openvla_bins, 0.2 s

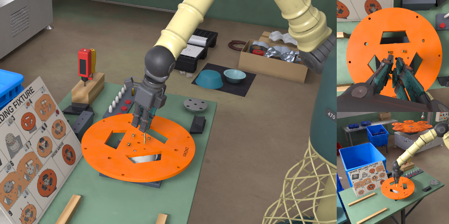R -84 34 1364, -26 77 58, 53 -39 75, 10. Base. Camera 911, 9 -86 -51

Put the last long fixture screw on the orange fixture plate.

128 129 128 128 128 128 0 128 128 128
